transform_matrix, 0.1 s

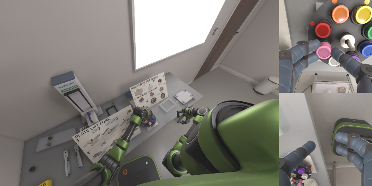R 317 -466 927, 7 14 -99, -98 -18 -9, 32, tips 0 -25 146, 12 24 146, -12 24 146. L 414 -197 873, 0 0 -100, 21 -98 0, 16, tips 0 16 145, 12 -17 147, -12 -17 146. Base. Camera 106 -27 1678, 61 -21 -77, -32 -95 0
right matrix: 0.190 -0.979 0.068 0.317 -0.974 -0.179 0.140 -0.466 -0.125 -0.093 -0.988 0.927; gripper: 0.032; thumb: 0.000 -0.025 0.146; index: 0.012 0.024 0.146; middle: -0.012 0.024 0.146
left matrix: 0.978 0.209 0.002 0.414 0.209 -0.978 -0.002 -0.197 0.002 0.002 -1.000 0.873; gripper: 0.016; thumb: 0.000 0.016 0.145; index: 0.012 -0.017 0.147; middle: -0.012 -0.017 0.146
base: 0.000 0.000 0.000

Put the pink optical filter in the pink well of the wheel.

right thumb: 0.000 -0.026 0.145; middle: -0.012 0.025 0.146
left matrix: 0.978 0.209 0.005 0.413 0.209 -0.978 0.007 -0.197 0.006 -0.006 -1.000 0.872; gripper: 0.001; thumb: 0.000 0.009 0.143; index: 0.012 -0.009 0.144; middle: -0.012 -0.010 0.144
